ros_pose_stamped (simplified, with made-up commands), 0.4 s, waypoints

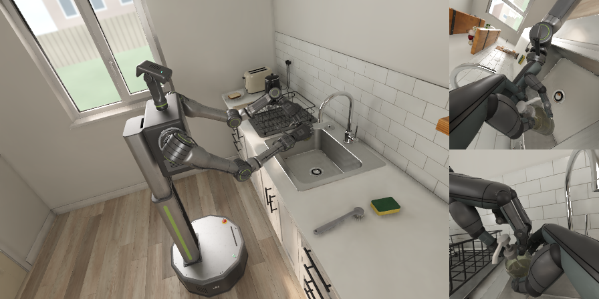R 853 100 980, 42 71 -56, 87 -14 48, 54, tips 16 12 148, 25 83 149, 5 84 149, -15 78 145, -33 81 130. L 828 113 1025, 43 -16 -89, -2 98 -19, 19, tips 21 -33 148, 28 -74 149, 7 -66 149, -12 -51 67, -26 -49 60. Camera 215 -1166 1880, 7 82 -57, 96 -21 -19
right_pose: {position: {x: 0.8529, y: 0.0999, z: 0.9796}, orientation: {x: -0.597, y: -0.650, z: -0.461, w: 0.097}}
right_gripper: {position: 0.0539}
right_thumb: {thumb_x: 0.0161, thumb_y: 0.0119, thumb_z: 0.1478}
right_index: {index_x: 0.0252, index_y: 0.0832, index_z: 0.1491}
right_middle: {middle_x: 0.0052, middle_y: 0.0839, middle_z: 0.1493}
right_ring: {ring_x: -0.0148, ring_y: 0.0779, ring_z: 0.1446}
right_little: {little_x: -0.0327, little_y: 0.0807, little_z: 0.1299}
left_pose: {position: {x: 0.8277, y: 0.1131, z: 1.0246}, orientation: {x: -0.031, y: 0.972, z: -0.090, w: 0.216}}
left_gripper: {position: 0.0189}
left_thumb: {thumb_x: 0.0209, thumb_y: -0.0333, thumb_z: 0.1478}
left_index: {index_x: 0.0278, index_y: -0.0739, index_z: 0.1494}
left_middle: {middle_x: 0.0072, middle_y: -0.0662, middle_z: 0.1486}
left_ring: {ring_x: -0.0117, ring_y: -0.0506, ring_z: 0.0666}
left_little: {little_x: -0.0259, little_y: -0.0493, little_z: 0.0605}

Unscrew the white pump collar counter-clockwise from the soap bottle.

right_pose: {position: {x: 0.8544, y: 0.0994, z: 0.9803}, orientation: {x: -0.599, y: -0.648, z: -0.460, w: 0.098}}
right_gripper: {position: 0.0388}
right_thumb: {thumb_x: 0.0220, thumb_y: 0.0489, thumb_z: 0.1408}
right_index: {index_x: 0.0242, index_y: 0.0672, index_z: 0.1451}
right_middle: {middle_x: 0.0053, middle_y: 0.0723, middle_z: 0.1445}
right_ring: {ring_x: -0.0146, ring_y: 0.0757, ring_z: 0.1441}
right_little: {little_x: -0.0326, little_y: 0.0810, little_z: 0.1299}
left_pose: {position: {x: 0.8262, y: 0.1130, z: 1.0250}, orientation: {x: -0.047, y: 0.971, z: -0.090, w: 0.216}}
left_gripper: {position: 0.0036}
left_thumb: {thumb_x: 0.0238, thumb_y: -0.0633, thumb_z: 0.1368}
left_index: {index_x: 0.0247, index_y: -0.0528, index_z: 0.1414}
left_middle: {middle_x: 0.0068, middle_y: -0.0562, middle_z: 0.1434}
left_ring: {ring_x: -0.0119, ring_y: -0.0509, ring_z: 0.0662}
left_little: {little_x: -0.0251, little_y: -0.0485, little_z: 0.0609}
